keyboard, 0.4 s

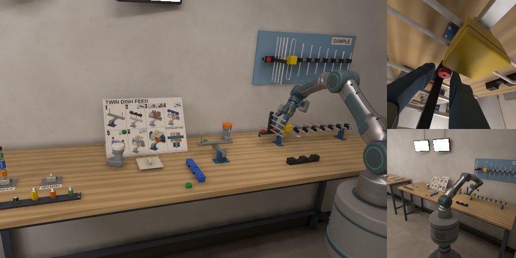R 521 530 1600, -47 82 -32, 57 1 -82, 36. Base. Camera 631, 2 33 94, 100 -5 0

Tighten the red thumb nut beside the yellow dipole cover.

> w5 q10 x14
